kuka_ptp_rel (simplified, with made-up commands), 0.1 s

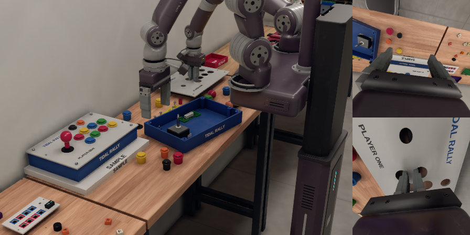R joints 14 64 12 72 0 32 77, 526 -303 33, 0 0 -100, 100 -2 0, 14. L joints 50 10 13 122 0 34 -50, 258 421 253, 0 0 -100, 0 100 0, 94. Torso joints 831. Base. Camera -485 1558 893, 46 -77 -44, -86 -51 -1

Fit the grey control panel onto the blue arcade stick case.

R: PTP_REL {A1 -1.63, A2 -3.72, A3 1.16, A4 3.87, A5 0.01, A6 -1.16, A7 1.90}
R: GRIP(0.2)
L: PTP_REL {A1 0.05, A2 0.00, A3 0.01, A4 0.00, A5 0.02, A6 -0.01, A7 -0.06}
